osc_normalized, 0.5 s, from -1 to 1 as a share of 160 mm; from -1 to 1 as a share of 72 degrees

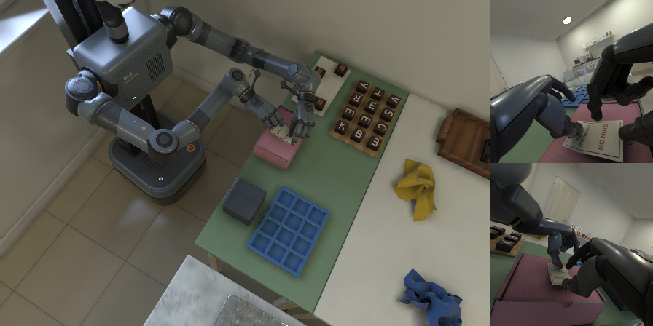R 574 190 104, 55 12 -83, 82 -27 51, 10, tips 17 28 124, 25 65 125, 6 44 73, -13 40 65. L 657 184 101, 12 -60 -79, -64 56 -53, 29, tips 15 -15 124, 26 -77 125, 6 -44 75, -13 -41 67. Base. Camera 847 -447 1197, -22 36 -91, 79 61 5

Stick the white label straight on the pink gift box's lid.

[-0.003, 0.009, -0.049, -0.049, 0.169, 0.085, 0.75, 0.000, -0.007, 0.000, 0.000, 0.000, 0.000, 0.000, 0.000, 0.000, 0.002, -0.003, 0.009, 0.000, 0.000, 0.000, 0.000, 0.000, 0.000, 0.26, 0.015, -0.004, -0.004, 0.000, 0.000, 0.000, 0.000, 0.000, 0.000, 0.000, 0.000, 0.000, 0.000, 0.000, 0.000]
